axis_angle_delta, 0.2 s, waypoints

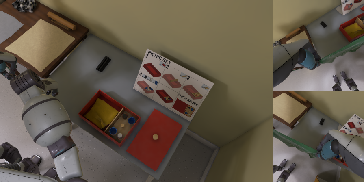R 417 -222 317, -37 8 -93, 93 1 -37, 0, tips 21 50 153, 30 63 155, 7 59 154. L 412 24 314, -38 -9 -92, -92 0 39, 0, tips 16 -53 152, 29 -61 154, 6 -64 157. Base. Camera 281 -810 1287, 38 23 -90, 54 -84 1

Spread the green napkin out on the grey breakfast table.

right position: -0.1 0.0 -4.7; rotation: 0.28 0.96 0.00 0.8; thumb: 0.5 3.0 -1.3; index: -0.1 -2.2 -1.0; middle: 0.0 -0.9 -0.5
left position: 0.0 0.0 -4.5; rotation: -0.13 0.88 -0.45 0.6; thumb: 0.9 -2.7 -1.1; index: 0.0 2.0 -0.9; middle: 0.1 1.3 -0.7
base: 0.0 0.0 0.0
